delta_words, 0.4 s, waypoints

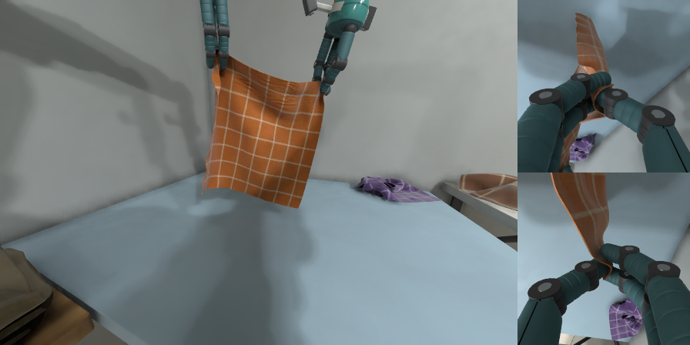R 137 -82 397, -19 96 22, -5 -24 97, 0, tips 0 -2 145, 12 5 147, -12 4 147. L -82 -125 378, -2 97 25, -34 -24 91, 0, tips 0 -3 143, 12 -2 146, -12 -5 147. Base. Head -5 15. Camera 189, 0 26 97, 100 0 0

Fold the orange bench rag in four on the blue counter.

R right 18 up 16 away 2 tipaway 2 cw 1 tipright 9t500528481i500477487m500476486 L left 2 down 18 near 1 cw 13 tipleft 3t500477483i500521488m500524486 B500500500
